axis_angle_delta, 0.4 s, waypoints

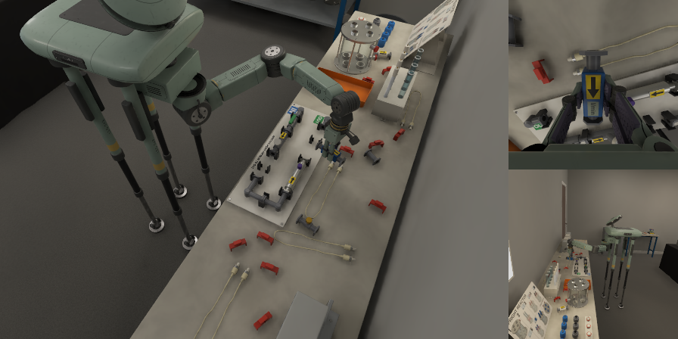R 743 120 119, 0 0 -100, -37 -93 0, 29. Base. Camera 805 -709 1080, -25 53 -81, 91 41 -1

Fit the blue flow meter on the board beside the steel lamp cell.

position: -3.4 2.0 -0.1; rotation: -0.01 0.02 -1.00 26.1; gripper: 0.0
